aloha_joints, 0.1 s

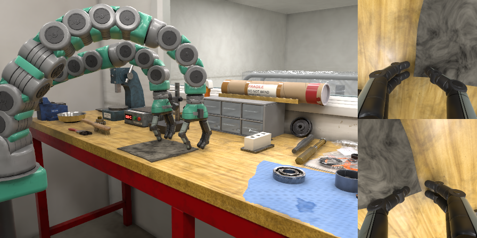R joints 44 13 -10 18 16 23 -23, 572 -546 919, 0 0 -100, 97 -25 0, 29, tips 0 -24 145, 12 23 147, -12 23 147. L joints -34 23 -8 2 8 32 60, 569 -370 919, 1 -8 -100, -99 -14 0, 30, tips 0 24 146, 12 -23 147, -12 -23 147. Camera -130 -1280 1198, 64 75 -18, 76 -65 -1
[-0.600, 0.402, -0.143, 0.038, 0.148, 0.566, 1.040, 0.23, 0.000, 0.024, 0.146, 0.012, -0.023, 0.147, -0.012, -0.023, 0.147, 0.767, 0.219, -0.172, 0.311, 0.285, 0.407, -0.401, 0.23, 0.000, -0.024, 0.145, 0.012, 0.023, 0.147, -0.012, 0.023, 0.147]

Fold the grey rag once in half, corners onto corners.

[-0.600, 0.401, -0.144, 0.039, 0.147, 0.564, 1.040, 0.21, 0.000, 0.021, 0.145, 0.012, -0.020, 0.147, -0.012, -0.020, 0.147, 0.766, 0.218, -0.171, 0.312, 0.286, 0.406, -0.402, 0.21, 0.000, -0.022, 0.146, 0.012, 0.020, 0.147, -0.012, 0.020, 0.147]
